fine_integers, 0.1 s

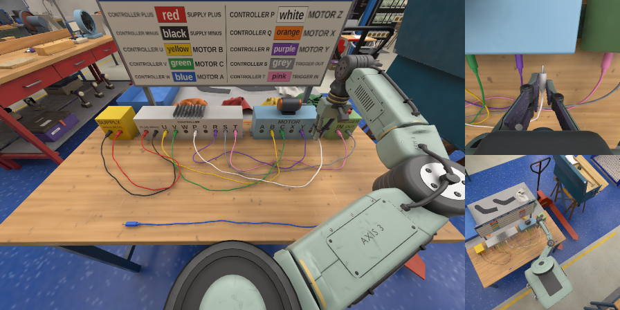R 734 -348 79, 3 0 -100, 0 -100 0, 12. Base. Head 0 46. Camera 236 0 476, 69 0 -72, 0 -100 0
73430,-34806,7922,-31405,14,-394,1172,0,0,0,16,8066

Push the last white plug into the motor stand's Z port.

73937,-34727,6519,-31415,-176,-407,0,23,2,-1,45,8055
